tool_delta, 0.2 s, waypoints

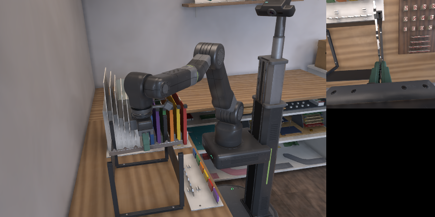R -79 476 784, 3 100 1, 19 0 -98, 4. Base. Camera 766, -2 40 92, 100 5 0

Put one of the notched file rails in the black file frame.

R495503516499499502497 B500500500
